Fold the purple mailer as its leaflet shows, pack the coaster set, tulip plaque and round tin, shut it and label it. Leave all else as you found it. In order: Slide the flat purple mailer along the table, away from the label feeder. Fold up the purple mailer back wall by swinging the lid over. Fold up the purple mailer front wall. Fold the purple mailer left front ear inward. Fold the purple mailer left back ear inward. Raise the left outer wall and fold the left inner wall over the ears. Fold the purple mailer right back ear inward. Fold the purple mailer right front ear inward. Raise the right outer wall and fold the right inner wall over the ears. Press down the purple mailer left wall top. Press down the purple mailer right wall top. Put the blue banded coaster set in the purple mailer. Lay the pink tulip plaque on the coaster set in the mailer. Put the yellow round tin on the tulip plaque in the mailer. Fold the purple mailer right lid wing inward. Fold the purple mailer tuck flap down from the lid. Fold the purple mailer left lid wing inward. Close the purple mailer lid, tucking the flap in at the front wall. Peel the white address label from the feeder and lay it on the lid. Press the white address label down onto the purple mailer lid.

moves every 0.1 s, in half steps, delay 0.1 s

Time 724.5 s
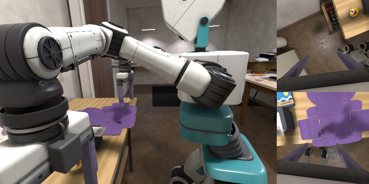C516 R481572449500600500533500594128e528507507 L468568292500600500533500594128e480492366

hold
B500500498
B500500493
B500500485
B500500478
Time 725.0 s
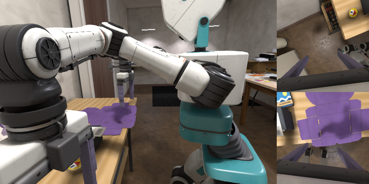C516 R482572451500600500534500594128e529507508 L466568294500600500534500594128e480492367

L499500502 B500500471
B500500464
R502500501 L499500502 B500500457
B500500451
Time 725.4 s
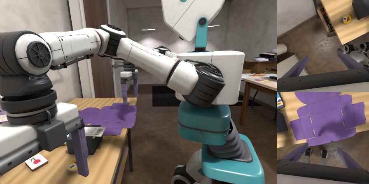C516 R487572460500600500543500590128e539507512 L456568306500600500543500590128e478492376

B500500446
R499500502 B500500441
B500500436
R502500501 L499498502 B500500431
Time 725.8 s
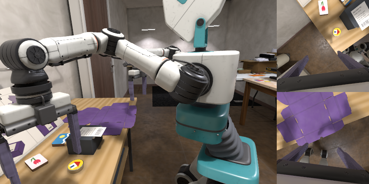C516 R500572475500600500558500581128e559507517 L442568329500600500558500581128e475492393

B500500427
B500500425
B500500423
B500500421
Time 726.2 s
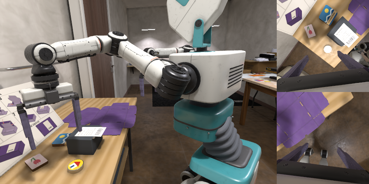C516 R519572491500600500575500566128e586507518 L430568362500600500575500566128e477492416

B500500419
B500500418
B500500419
B500500420
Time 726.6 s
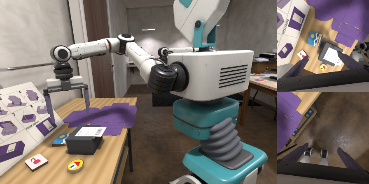C516 R545572503500600500590500544128e616507513 L425568401500600500590500545128e485492441

B500500422
B500500424
B500500426
B500500430
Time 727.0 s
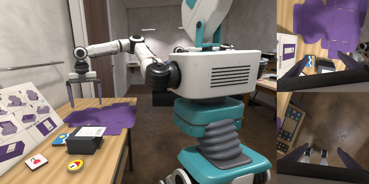C516 R571572508500600500598500522128e643507500 L430568437500600500598500522128e498492463

B500500434
B500500438
B500500443
B500500449
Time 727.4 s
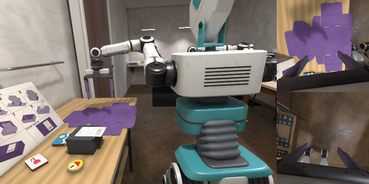C516 R593572508500600500600500501128e662507485 L441568467500600500600500501128e513492478

B500500455
L498502499 B500500462
B500500468
R497500501 L499500497 B500500475
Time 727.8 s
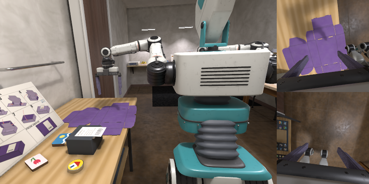C516 R608572505500600500599500488128e674507472 L451568484500600500599500488128e525492487

B500500482
L498500499 B500500489
B501500496
B506500500
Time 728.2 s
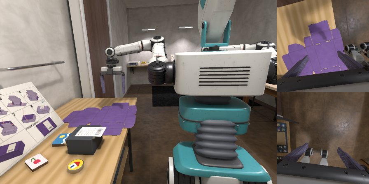C516 R613572503500600500599500483128e678507466 L456568490500600500599500483128e530492490

B515500501
B525500500
B535500500
B543500500
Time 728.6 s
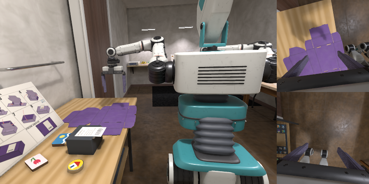C516 R614571511500600500599500483128e679507472 L457568498500600500599500483128e531492496

B550500500
B556500500
B561500500
B564500500
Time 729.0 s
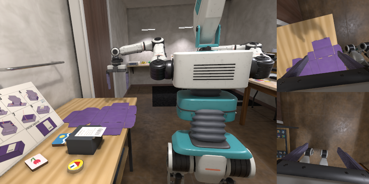C516 R618571534500600500599500483128e682507494 L461568521500600500599500483128e535492517

B565500500
B566500500
B565500500
L500500500 B562500500
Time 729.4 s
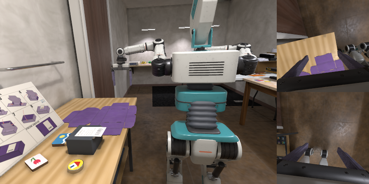C516 R623572563500600500599500483128e687507522 L466568550500600500599500483128e540492546

B557500500
B552500500
B545500501
B538500501
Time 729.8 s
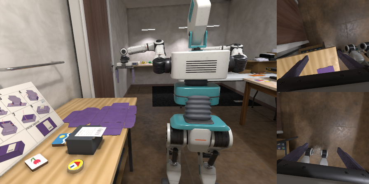C516 R627572588500600500599500483128e692507548 L470568575500600500599500483128e544492572

B529500500
B519500500
B509500500
B502500501
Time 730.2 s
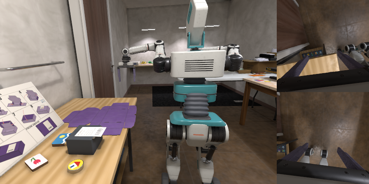C516 R629572600500600500599500484128e694507562 L472568586500600500599500484128e546492586

B499500506
B500500513
B500500520
R499500502 B500500526
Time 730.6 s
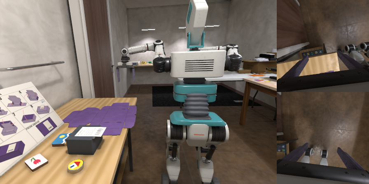C516 R626572600500600500599500486128e692507564 L469568582500600500599500486128e545492585

L499500497 B501500532
R498500499 B501500538
B500500543
R498500499 L498500499 B500500548
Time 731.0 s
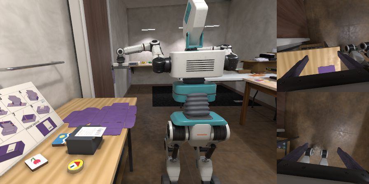C516 R614572603500600500600500497128e685507574 L460568568500600500600500497128e536492580

B500500554
R499500502 B500500559
B500500563
B500500566
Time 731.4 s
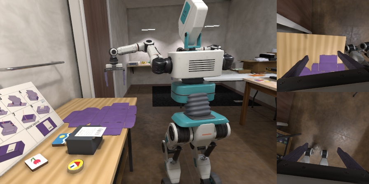C516 R595572605500600500599500514128e671507587 L449568544500600500599500514128e522492569

B500500570
B500500573
R498500499 L499500497 B500500576
B500500579
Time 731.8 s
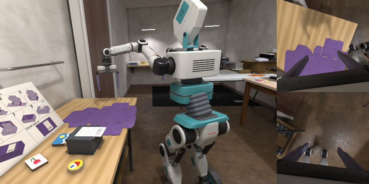C516 R570572602500600500593500536128e649507602 L442568511500600500593500536128e508492551

B500500580
B500500581
B500500582
B500500583
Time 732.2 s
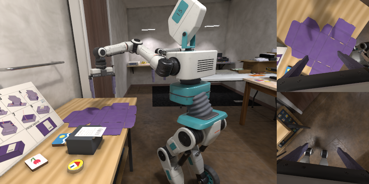C516 R544572593500600500581500558128e620507612 L443568472500600500581500558128e496492528

B500500582
B500500581
B500500580
B500500578
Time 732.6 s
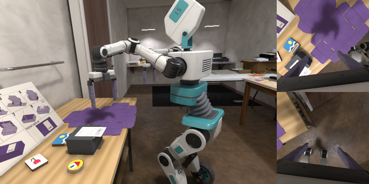C516 R521572576500600500564500577128e589507614 L454568434500600500564500577128e491492502

B500500576
B500500573
B500500570
B500500566
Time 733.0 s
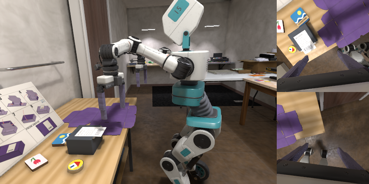C516 R504572557500600500544500590128e561507610 L472568403500600500544500590128e493492477

L499500502 B500500562
B500500558
B500500554
B500500548
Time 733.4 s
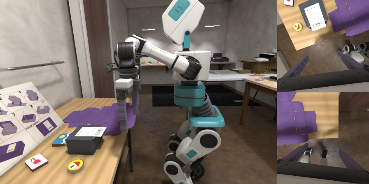C516 R494572539500600500527500596128e539507601 L492568381500600500526500596128e498492457

R501500503 B500500543
R501500503 B500500537
L499500502 B500500531
B500500525
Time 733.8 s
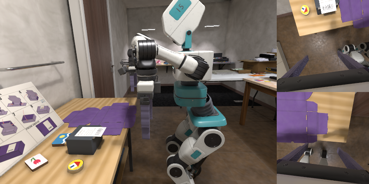C516 R489572526500600500514500599128e526507592 L507568369500600500514500599128e504492445

B500500519
B500500513
R501500503 L497500501 B500500506
hold
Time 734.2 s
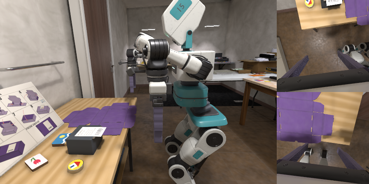C516 R488572520500600500509500600128e519507588 L514568364500600500509500600128e507492439

hold
hold
hold
R503502499489524487460 L474480481481512485460
R506504497478550472460 L444460461461524467460
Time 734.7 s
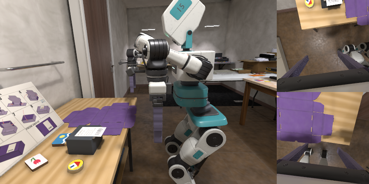C516 R488572520500600500509500600128e520507588 L513568365500600500509500600128e507492439

R502506496474558468460 L428450457453528461460
R499504490476558469460 L424450452452528463500
R498500487477558467460 L423450449453530465460
R496500486477558467462 L422450451452528467462
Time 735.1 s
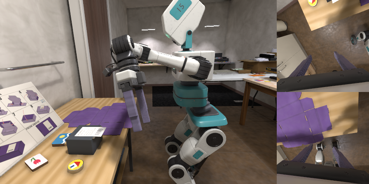C516 R488572519518596479549510586088e521514593 L499558355523591465532527591089e504505450

R491500486477556467500 L423450454452528467500
R489498487478556465500e518526530 L423448456452528467500
R488498489478556465500 L427448463451528469500
R488498489481556465500 L429448471449526468500
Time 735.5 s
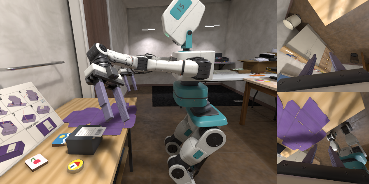C516 R487572516526584452584504554050e523521599 L481546345532564430559544568051e501520452

R485498490480556462500 L430446483449526468500
R482498491480554462500 L429446489448528470500
R480498491480554462500 L428444500448528470500e510566507
R478496490480554462500 L428444507448528470500e512564504
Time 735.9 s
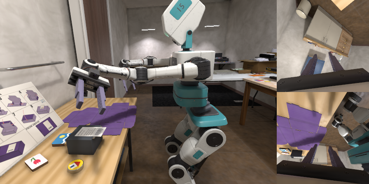C516 R483572514523567430597483515050e528527606 L465534340526524406581547535051e502535453

R477496492481554460500 L429444514448526470500
R472498494482554461500 L428446520448526470500
R467500494481554460500e524512522 L428448525448526470500
R464500494481554460500 L428452529448528470500
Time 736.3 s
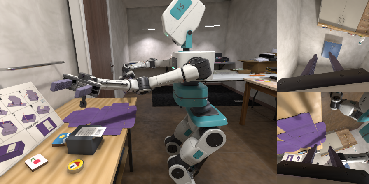C516 R478571512507551414586454480050e535532612 L449522344507481402595533500051e505550452

R462502495481554460500 L429456530448526470500
R459502496478552461500 L430458533448524470500
R456502497478552461500 L430464537449524468500
R457504500479552459500 L431470540447524467500
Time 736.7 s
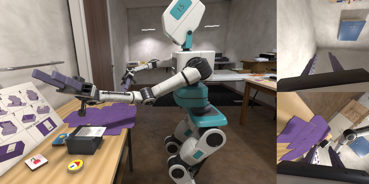C516 R469571511484538409554426460050e540535616 L433511351480446418596504474051e510564443

R458502502477552458500 L433476544448524465500
R459502505474550459500 L433484548449524464500
R463506510474546456500 L432490554450522462500
R466510513473544454500 L432498559451520460500
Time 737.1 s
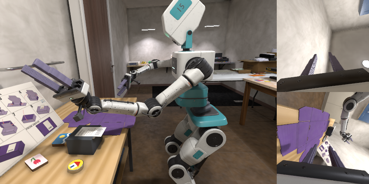C516 R460572511460531414510408462050e542534618 L417506361450429450586466463051e516574426

R467510514472544451500 L435506562452518458500
R470512513472542451500 L439512567453516456500
R468512517474540452500 L441522571453512456500
R465512518474540452500 L448530572453508456500
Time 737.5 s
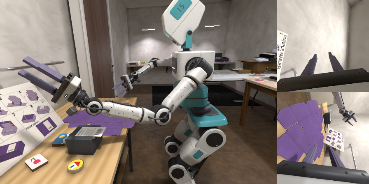C516 R452574514444532424466407487050e540530617 L402508375424438483564429472051e523573406

R465508518473544454500 L456540569451506456500
R465506518473546454500 L464548567450504457500
R466504516474548456500 L475558564449500459500
R468504517474550459500 L484568564448500461500
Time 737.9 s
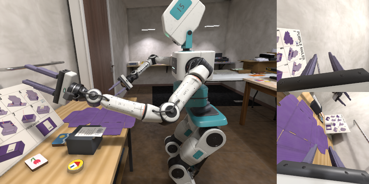C516 R445577518433539437436427522050e535521613 L392518390407465504536407501051e527563389

R474508518478552461500 L494578570445504463500
R479510518480554462500 L506586578444508465500
R485514519482556461500 L516592579447512467500
R490516522484556462500 L526594578447514467500
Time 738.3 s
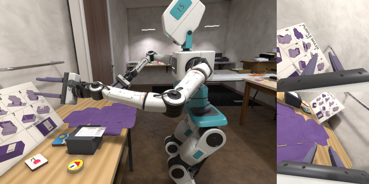C516 R438578522426551457434455561050e530513606 L390535406401496514510409540051e529547378

R497516523488558464500 L538590564447512463500
R501516523487560466500 L548584546449510459500
R504512522486560467500 L561578526455506453500
R505512521486560467500 L572572514458504448500
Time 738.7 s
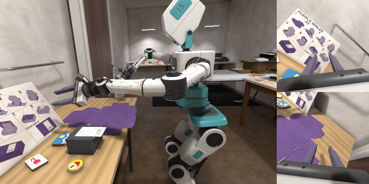C516 R437581527429569484460479589050e524507596 L398554419406529517492431572051e529530375

R506508519485560469500e476490448 L583564511462506443500
R508508515486562472500 L589560512468508442500
R510506510486562472500 L594556512471508441500e480464521
R513508509486562472500 L595550510471510439500e470468530
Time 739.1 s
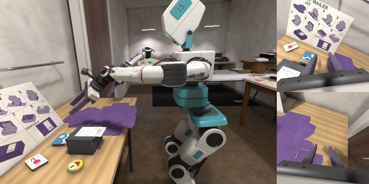C516 R438583532445583505503495600050e519505586 L416568421426567506473463589051e528520375

R514506512486564475500 L588542505471508439500e463472539
R517506511489560478500 L578536499474504443500e460476544
R512504507493536487500 L546520500483502464500
L514506503
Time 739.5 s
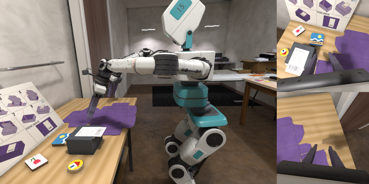C516 R442585534468593517549500587050e515508575 L436578421462592492469496595051e522513383

hold
hold
hold
hold
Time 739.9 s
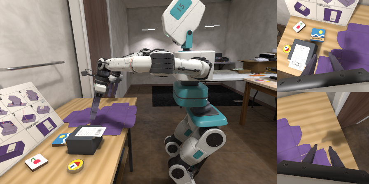C516 R442585534471594518553500585050e514508574 L438579422468594490469500595051e520513384

R497500501
hold
hold
R500500500
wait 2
R500516500 L498528499
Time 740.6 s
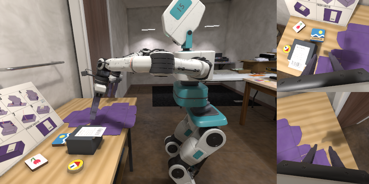C516 R442585534471594518553500585050e514508574 L438579422468594490469500595051e520513384

R500532500 L498556499
R500538500 L499566497
R500536500 L499562497
R502538501500502500500 L500552491
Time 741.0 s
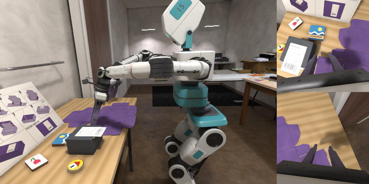C516 R442591534471594518553500585050e514511574 L437590422468594490469500595051e519517384

R499540502 L500544487
R500540500 L499540488
R500536500e497512494 L500538496e496508503
R500522500 L501522498
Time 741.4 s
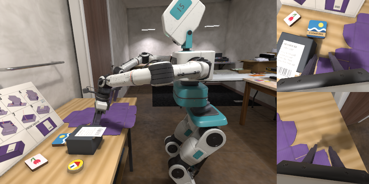C516 R442600534471594518554500584050e513516574 L437600419468594490469500595051e519522384

L500508500
hold
hold
R508504493 L506506501
R517502489 L512504507
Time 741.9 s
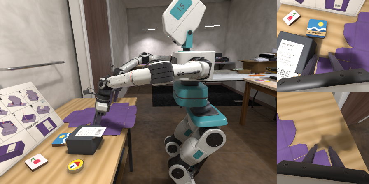C516 R442601534471594519554500584050e512516573 L437601419467594489469500595051e519521384

R530502507 L523504524501502498500
R538502534 L531502544
R539502550499502497500 L534502555501502498500
R540502553499504497500 L533504557
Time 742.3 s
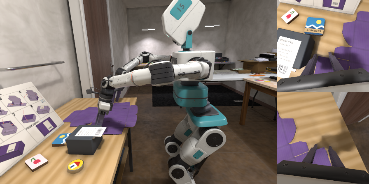C516 R447601536470594518553501585050e514514578 L441601423467594489470500595050e520521384

R540502553501504498500 L532504554502504496500
R538502552e524484545 L533504557
R536502551501502498500 L533504557e486494517
R537502549 L533504557502504496500e484492521
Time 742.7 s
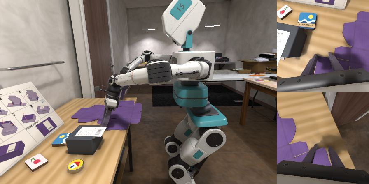C516 R456601548471594519555500584050e519511590 L447601435466594489471500596050e518521386

R537502549500504500500 L533504557
R538502552 L535504557501504498500
R538502552501502498500 L533504557
R533502548501502498500 L532504551502504496500
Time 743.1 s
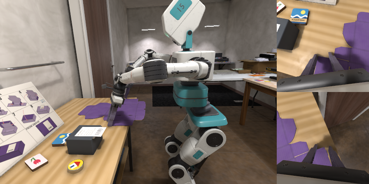C516 R464601559471594519557501582050e527510601 L453601446466593490472500596050e514520390

R521502529 L522504535
R506498510 L510500515
R494484506 L497484501
R486466509496502498460 L494468499501502498510
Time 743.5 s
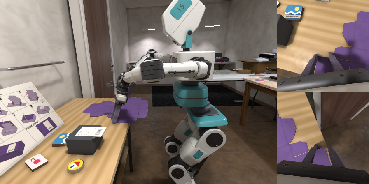C516 R469601565472594520557500582050e531510607 L458601453466594491474500597051e512520393

R478472506474518493460 L516468525500506504500e498478508
R470488500452534488460 L544482558500512509500
R469494499442540485460e518528526 L556488573499514511500
R468492496441540487480e515530522 L559488572499514511500
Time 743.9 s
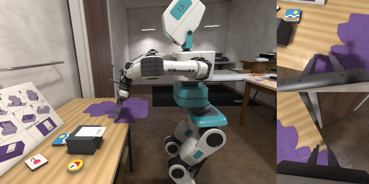C516 R465596567479598505568511572020e534511610 L462595459463593493479499598059e512517395

R465488497441542487500e511536517 L559488572499516511500
R465488497442542485500 L557490572499516511500
R462486498442540485500 L556492573500514509500
R462488495441540487500 L552496576500512509500
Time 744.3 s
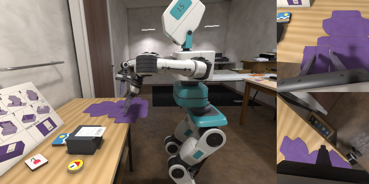C516 R457594566486593467589527537000e537519614 L475593475454589497490499600061e507515404

R459494492443542488500 L546504579500512509500
R458502484443542488500 L541510584499512506500e478504595
R453512473441540487500 L538514586499512506500e484504598
R451522464441540487500e494584481 L536514585500510509500e489512596
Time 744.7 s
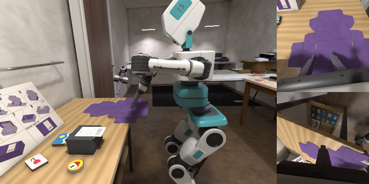C516 R448592564479572434597524495000e536530614 L485593493449586500500499600061e501515423

R450528462442542485500e502602476 L537514583501510507500e497516594
R454526468446540487500e506598472 L535510578501510507500e504514586
R473516483468524492500e506560480 L522506548500508504500
R491504495489508499500 L508502515
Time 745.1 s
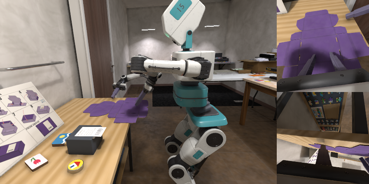C516 R437598556462542418591503459000e536550608 L493596512443582504507500600061e500518444

hold
hold
hold
hold
